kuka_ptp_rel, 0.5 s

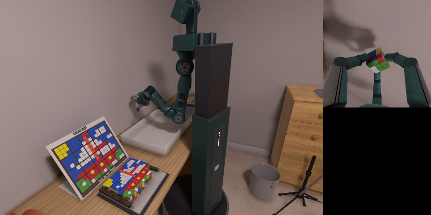R joints -38 2 139 -33 -107 15, 488 126 1039, 99 -4 -13, 14 18 97, 45, tips 0 -31 151, 26 15 152, -27 15 152. Torso joints 663. Base. Camera -584 768 1443, 71 -60 -38, -66 -75 -7

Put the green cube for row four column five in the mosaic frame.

PTP_REL {A1 -16.57, A2 -1.11, A3 2.50, A4 17.72, A5 8.06, A6 39.52}
GRIP(30.1)
SET_index({index_x 1.0, index_y 0.0, index_z 0.9})
